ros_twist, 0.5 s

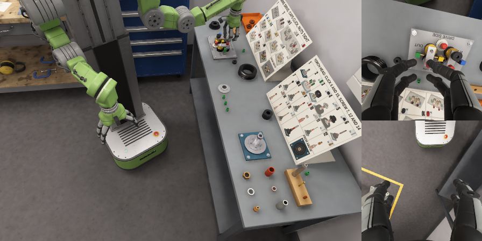R 430 -160 974, 0 0 -100, 0 100 0, 126, tips 18 -74 147, 18 74 147, -18 74 147, -18 -74 147. L 170 657 922, 0 0 -100, -95 31 0, 20, tips 18 18 147, 18 -18 147, -18 -18 147, -18 18 147. Base. Camera 950 -231 1761, -45 32 -83, 56 83 2

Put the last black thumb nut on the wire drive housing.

right_twist: {linear: {x: 0.000, y: 0.000, z: 0.000}, angular: {x: 0.00, y: 0.00, z: 0.00}}
right_gripper: {position: 0.126}
right_thumb: {thumb_x: 0.000, thumb_y: 0.000, thumb_z: 0.000}
right_index: {index_x: 0.000, index_y: 0.000, index_z: 0.000}
right_middle: {middle_x: 0.000, middle_y: 0.000, middle_z: 0.000}
right_ring: {ring_x: 0.000, ring_y: 0.000, ring_z: 0.000}
left_twist: {linear: {x: 0.089, y: -0.010, z: -0.031}, angular: {x: 0.00, y: -0.01, z: 1.69}}
left_gripper: {position: 0.020}
left_thumb: {thumb_x: 0.000, thumb_y: 0.000, thumb_z: 0.000}
left_index: {index_x: 0.000, index_y: 0.000, index_z: 0.000}
left_middle: {middle_x: 0.000, middle_y: 0.000, middle_z: 0.000}
left_ring: {ring_x: 0.000, ring_y: 0.000, ring_z: 0.000}
cmd_vel: {linear: {x: 0.000, y: 0.000}, angular: {z: 0.000}}
